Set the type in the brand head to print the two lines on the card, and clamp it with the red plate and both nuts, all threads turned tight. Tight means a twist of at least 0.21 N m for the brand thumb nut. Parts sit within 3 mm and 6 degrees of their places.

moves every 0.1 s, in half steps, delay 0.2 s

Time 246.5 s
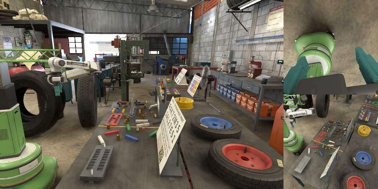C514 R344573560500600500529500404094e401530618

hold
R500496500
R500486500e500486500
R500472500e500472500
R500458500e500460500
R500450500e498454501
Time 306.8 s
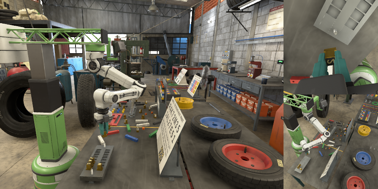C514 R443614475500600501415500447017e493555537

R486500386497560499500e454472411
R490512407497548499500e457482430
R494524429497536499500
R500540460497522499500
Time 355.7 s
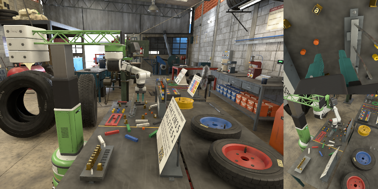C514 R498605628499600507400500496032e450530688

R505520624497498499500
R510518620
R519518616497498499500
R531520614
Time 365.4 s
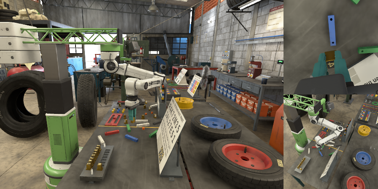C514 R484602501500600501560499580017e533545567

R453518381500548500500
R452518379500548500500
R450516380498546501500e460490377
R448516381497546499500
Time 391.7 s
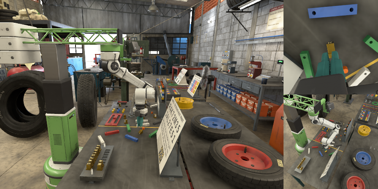C514 R497622519500600501413500550000e515572596

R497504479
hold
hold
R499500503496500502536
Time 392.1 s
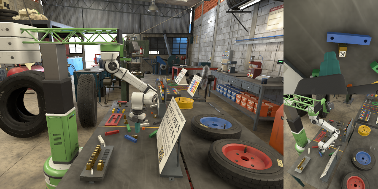C514 R494624507500600501410500544000e517573586

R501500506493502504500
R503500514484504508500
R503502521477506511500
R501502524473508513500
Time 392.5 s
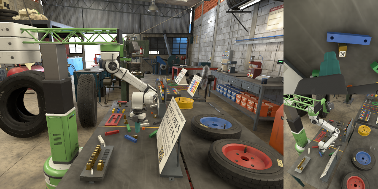C514 R495624508498600497411500545000e515573592

R501500524472508516500
R502498528470508517500
R503498528469508519500
R502500528471506519500
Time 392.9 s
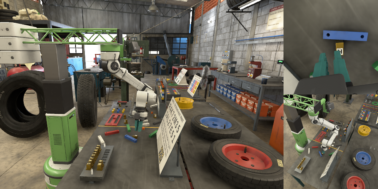C514 R495624513487597477413500550024e504574612

R503500525473506518500
R502498526473508518500
R503498523475506517500
R502498517481504512500
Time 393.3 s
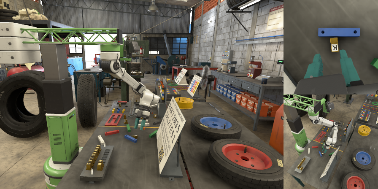C514 R496624519473587459416500554036e491574625

R500498509489502505500
R500498504495502503500
hold
hold
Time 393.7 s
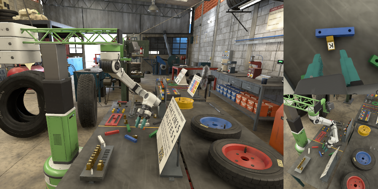C514 R496624522466579449417500557036e485575629

hold
Re510490502
Re524472508
Re534460510
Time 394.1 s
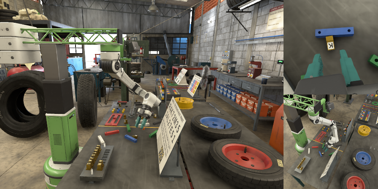C514 R496624522465579449418500557036e486575629

Re528466506
hold
hold
hold
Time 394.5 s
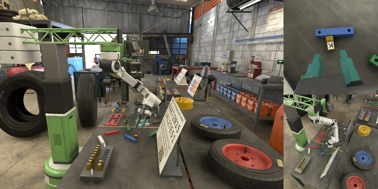C514 R496624522465579450418500557036e491568630

R492518488
R485536478
R480542472
R480540472
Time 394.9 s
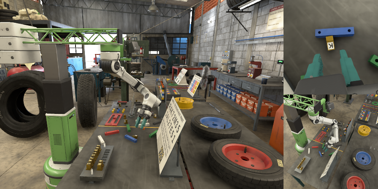C514 R495627521465579449418500557036e491571628

R484536477
R486530480
R489522487
R494514492
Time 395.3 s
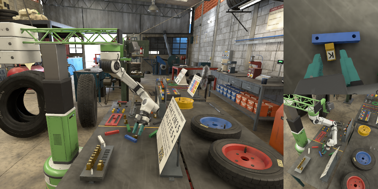C514 R491635516465579449418500557036e491576624

R498506496
hold
hold
R500498500500500500464
